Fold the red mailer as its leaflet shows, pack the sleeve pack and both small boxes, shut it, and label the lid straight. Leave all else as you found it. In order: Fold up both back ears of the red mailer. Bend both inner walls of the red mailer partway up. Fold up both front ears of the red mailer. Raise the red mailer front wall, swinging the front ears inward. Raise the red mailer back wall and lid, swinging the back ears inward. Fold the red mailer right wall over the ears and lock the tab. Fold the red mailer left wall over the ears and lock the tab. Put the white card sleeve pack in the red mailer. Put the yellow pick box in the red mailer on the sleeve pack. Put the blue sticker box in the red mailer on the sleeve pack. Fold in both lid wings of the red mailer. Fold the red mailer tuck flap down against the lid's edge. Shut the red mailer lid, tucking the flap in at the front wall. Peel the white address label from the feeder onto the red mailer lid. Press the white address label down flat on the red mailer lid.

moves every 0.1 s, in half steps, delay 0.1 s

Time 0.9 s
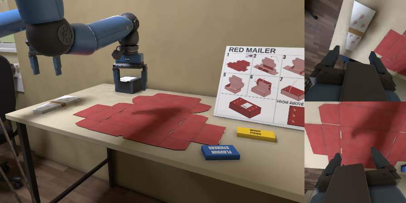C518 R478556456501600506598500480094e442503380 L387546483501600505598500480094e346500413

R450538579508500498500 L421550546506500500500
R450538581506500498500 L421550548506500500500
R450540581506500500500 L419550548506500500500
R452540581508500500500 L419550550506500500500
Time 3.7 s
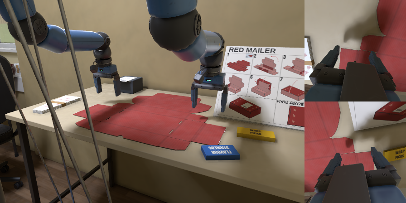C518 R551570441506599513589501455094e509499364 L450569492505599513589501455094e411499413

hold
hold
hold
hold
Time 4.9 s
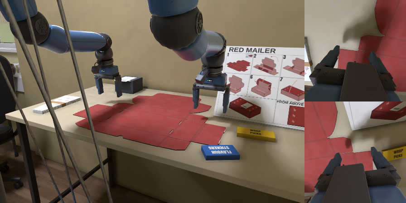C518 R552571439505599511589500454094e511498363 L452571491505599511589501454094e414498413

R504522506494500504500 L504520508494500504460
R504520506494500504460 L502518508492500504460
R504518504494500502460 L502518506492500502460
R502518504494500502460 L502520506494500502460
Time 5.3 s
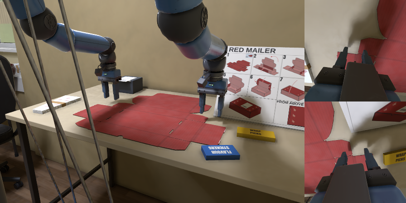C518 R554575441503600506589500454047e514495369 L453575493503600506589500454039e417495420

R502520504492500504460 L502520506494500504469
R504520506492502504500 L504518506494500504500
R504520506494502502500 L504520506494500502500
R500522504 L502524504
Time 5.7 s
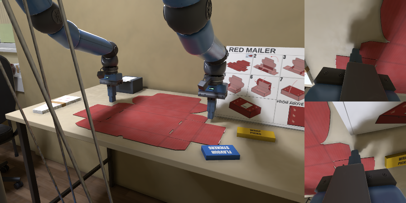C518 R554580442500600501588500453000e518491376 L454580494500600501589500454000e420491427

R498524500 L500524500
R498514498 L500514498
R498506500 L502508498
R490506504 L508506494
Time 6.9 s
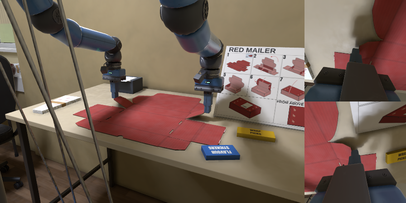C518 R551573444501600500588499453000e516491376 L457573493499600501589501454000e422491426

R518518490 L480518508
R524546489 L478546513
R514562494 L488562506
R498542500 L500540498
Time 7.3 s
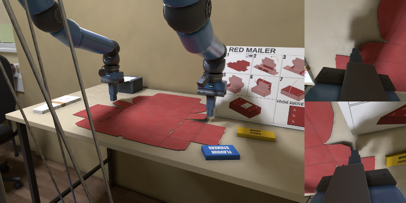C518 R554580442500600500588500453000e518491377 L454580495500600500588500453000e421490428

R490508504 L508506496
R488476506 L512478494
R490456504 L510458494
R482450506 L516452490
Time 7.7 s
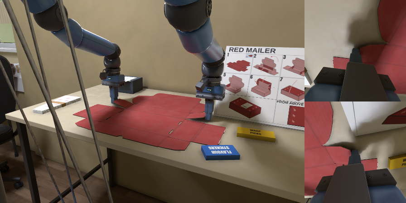C518 R552580443500600500588500453000e518490378 L456580494500600500588500453000e423489429

R476454511 L522454485
R470460515 L530460483
R464466519 L536466481
R457472523 L543470479
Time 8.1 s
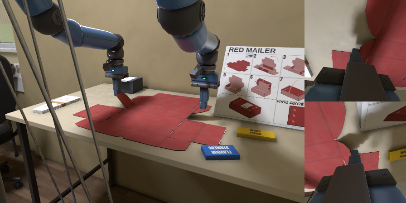C518 R547570446500600500588500453000e515492375 L461570491500600500588500453000e422492424

R453478525 L547478477
R451488525 L549488473
R449496527 L551498473
R449506527 L551508473
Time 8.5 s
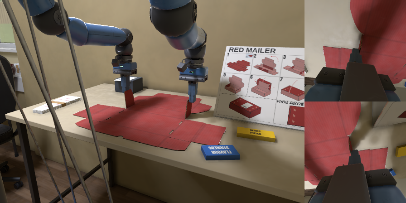C518 R536566451500600500588500453000e511492377 L472566485500600500588500453000e426492421

R453516525 L549516475
R457526523 L543526477
R460534519 L537534479
R468538515 L530538483
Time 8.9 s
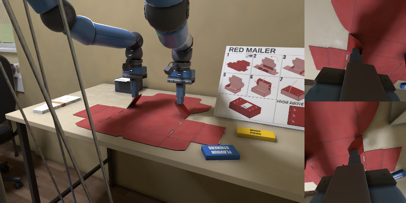C518 R526571457500600500588500453000e508490382 L482571480500600500588500453000e431490421

R478540513 L522538487
R484538508 L516538492
R490532504 L510534496
R496518502 L504518498
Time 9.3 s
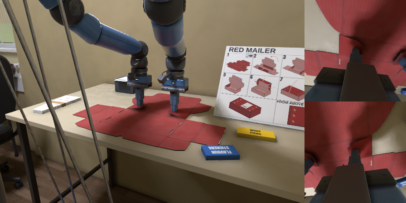C518 R522579459500600500588500453000e507486388 L486579477500600500588500453000e437486424

R500500500 L502500500
R500470500 L502470500
R500434502 L500436500
R504418490 L488420496
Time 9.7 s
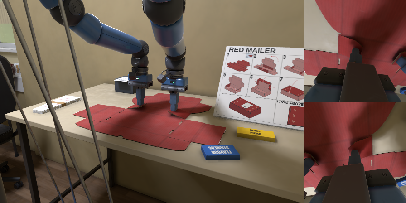C518 R522576460500600500588500453000e506486388 L487576478500600500588500453000e437486424

R513422468 L466422491
R527442441 L438442490
R542476419 L410476488
R552506409 L394504491
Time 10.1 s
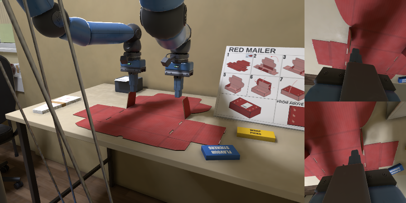C518 R526561451500600501588500453000e505494376 L478562476500600500588500453000e428494416

R560520408498500498500 L390518497500500504500
R566522410496500496500 L390522503502500504500
R568524414496500496500 L390524507502500504500
R568526416498500496500 L392526509502500506500
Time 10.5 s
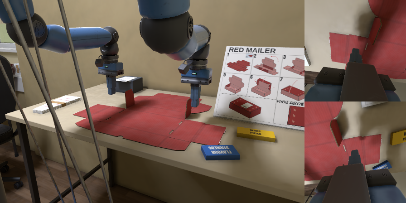C518 R537565433501600499588499453000e506500360 L457565476499600501588501453000e415500408

R568526416498500496500 L392526509
R568532420496500494500 L396532511502500506500
R568544428496500492500 L402544512504500508500
R553542445496500492500 L424542512
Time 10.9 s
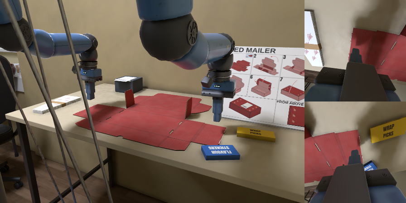C518 R554572413504600497588495453000e506502351 L431572478495600502588505453000e407502403

R525522473498500496500 L462522507502500504500
R506506494
hold
hold
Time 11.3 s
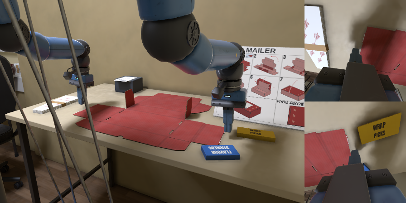C518 R559577408506600496588493454000e507503349 L423577479493600504588508453000e405502402

hold
L500500500
L502500500
hold
hold
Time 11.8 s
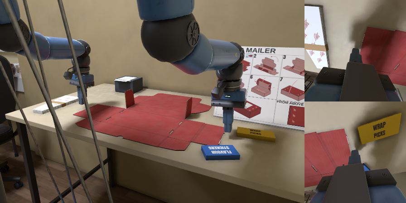C518 R559577408507600496588492454000e507503349 L423577479493600504588508453000e405502402

hold
R498512498502500502500 L502512498500500498500
R498526498 L504526498498500496500
R498532498500500502500 L504530498
R498528500 L502528500
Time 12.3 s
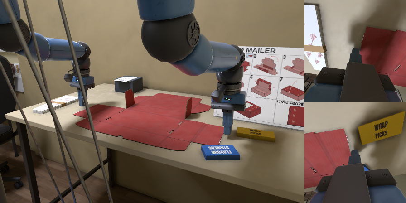C518 R559580408506600497588493453000e507503349 L424580479494600503588507453000e405502403

R498516502 L502518498
R496506502 L502506498
R490504504 L508506494
R482502508 L516502490
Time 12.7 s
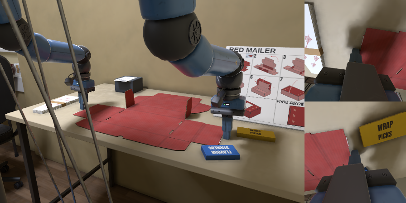C518 R559583408506600497588493453000e508502350 L424583479495600503588506453000e406502404

R484492508 L516492490
R490478504 L510478494
R488468504500500500500 L512468492500500500500
R484464506498500496500 L514464490502500504500
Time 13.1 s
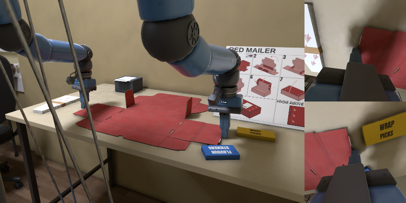C518 R557581409507600496588492453000e506503349 L426581479493600504588508453000e406502402

R480466508496500492500 L518466488504500508500
R478468511496500490500 L520468488504500510500
R474470511496500490500 L524472485504502510500
R476476511496500492500 L522478487504502508500
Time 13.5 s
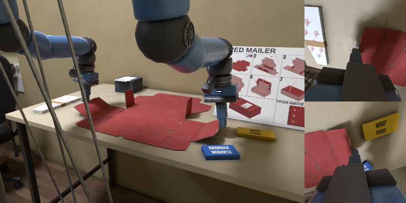C518 R555573410514599493587484453000e504503348 L428573477486599507587516454000e406503400

R500498498502498506500 L500496498498500494500
R526522485510498520500 L476522511490500480500
R530556485510500520500 L470556515490500480500
R522578489508500514500 L480576512494500486500
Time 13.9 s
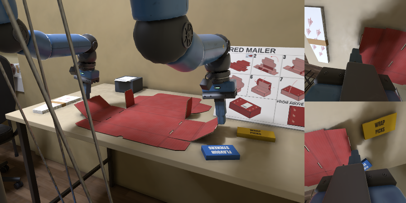C518 R554571410514599492587484454000e504503347 L428571477486599508587516454000e406503400

R506554496504500510500 L496554502496500490500
R492512502504500508500 L508512496496500492500
R488482506504500506500 L510482494496500492500
R488466504504500506500 L508466494498500492500
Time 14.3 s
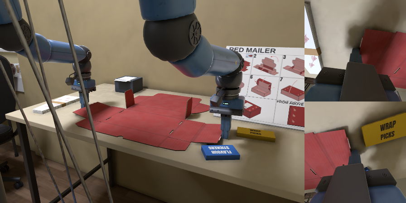C518 R557582409503600498588496453000e507502349 L426582478497600502588504453000e405502403

R482460508 L514460490498500496500
R476460511 L522460487
R468464515500500502500 L532464483
R464468519 L537468479
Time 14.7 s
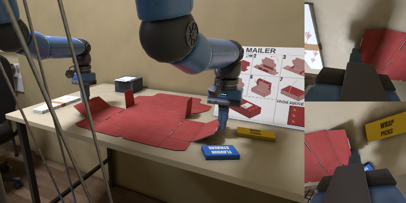C518 R554575410501600500589499453000e506503348 L428574477499600500589501454000e405503401

R457474523 L541474475
R453482525 L545482473
R451490525 L549492473
R451496525 L549496475
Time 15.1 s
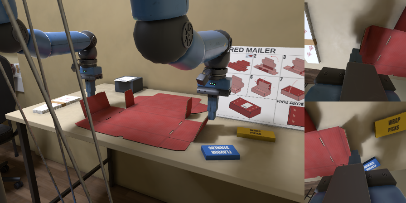C518 R546569415500600500589500453000e503503347 L437568472499600501589501454000e406503399

R455504523 L545504477
R459510521 L539510479
R464516519 L536516481
R468518517 L530520483
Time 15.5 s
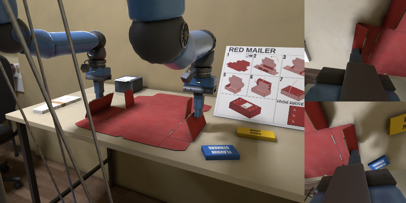C518 R536569420500600500588500453000e502503348 L446569467499600500588501453000e408503398

R482512508 L518512490
R498502500 L502502498
R528486485 L474484515
R555474471 L445474529
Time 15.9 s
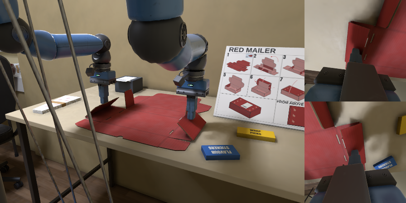C518 R532571422500600500588500453000e501503349 L450571465499600500589501453000e408503398

R577488460 L423488540
R581510450 L413510540
R548516437 L420516506
R508512424 L433512464
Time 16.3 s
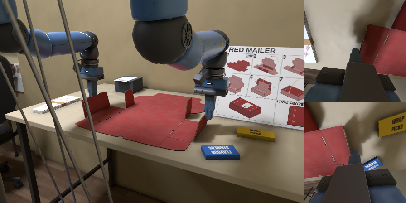C518 R547569414500600500588500453000e504503347 L435569473500600500588500453000e406503399

R476508421 L448508433
R458506425 L460506423
R450508433 L474508421
R445514447 L488514424
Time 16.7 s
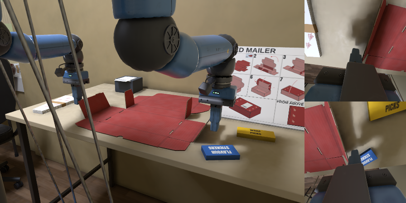C518 R544572397500600500588500453000e495504334 L423572461500600500588500453000e400504385

R437524480 L518524436
R436528508 L541528451
R458520511 L533520473
hold
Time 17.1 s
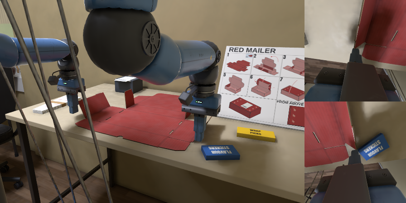C518 R531576391500600500588500453000e489504325 L426576447499600500588501453000e395504374

hold
R500498500
hold
hold
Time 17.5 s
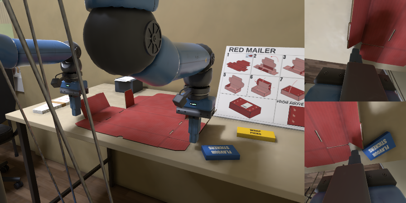C518 R529577392500600500588500453000e489504324 L428577446500600500588500453000e395504374

R500514502 L502514498
R498526502 L504526496
R498530502 L504530496
R498528500 L502528498
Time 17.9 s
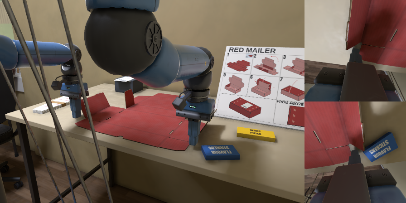C518 R529580392500600500588500453000e490504325 L428580445500600500588500453000e395504374

R498516500 L500516498
R496506500 L502506498
R490504504 L508506494
R482502506 L516502492
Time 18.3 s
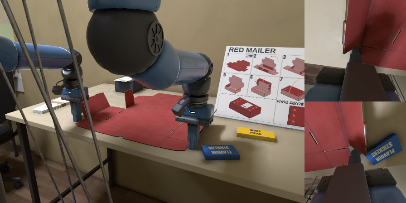C518 R529583392500600500588500453000e490504325 L428583445500600501588501453000e395504375

R484490506 L516492492
R492478504 L512478494
R488466506 L514466492
R482462506 L516462490
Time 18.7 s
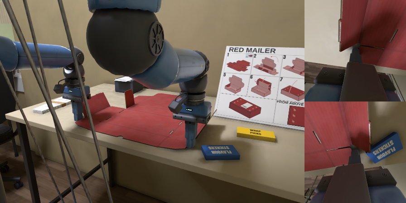C518 R527582393501600499588498453000e490504325 L429582444498600501588502453000e395504375

R480462508 L518462488
R480470510 L518470490
R498490500 L500492498
R518516490 L482516508
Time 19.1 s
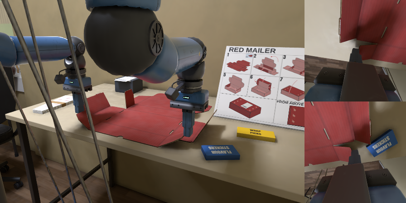C518 R525573394501600499588498453000e490504323 L432573443498600501589502454000e394504374

R522546489 L478544513
R514562496 L488560508
R500542500 L500542500
R490508504 L508510494
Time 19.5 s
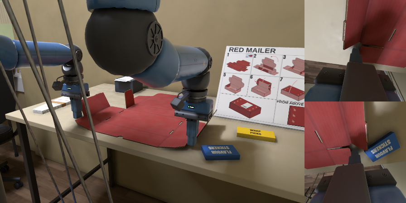C518 R528581393500600500588500453000e490504325 L429581445500600500588500453000e395504375

R488476504 L510476494
R490456504 L510456494
R484452506 L518452492
R476456511 L524456487
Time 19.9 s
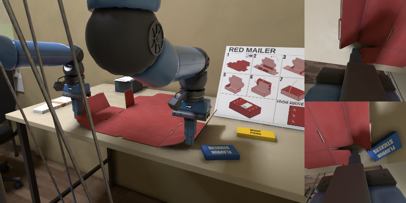C518 R526578394500600500588500453000e490504324 L430578444500600500588500453000e394504374

R470460517 L530460483
R465464521 L536464481
R459472523 L541472479
R455478525 L547478477
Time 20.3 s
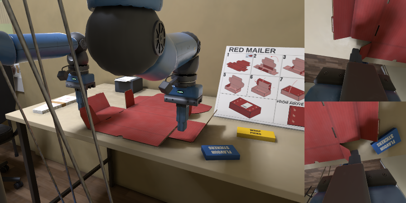C518 R520569397500600500588500453000e491504323 L437569440499600500588501453000e393504374

R451486527 L549488475
R449496527 L551496475
R449508525 L551508473
R451516525 L549518475
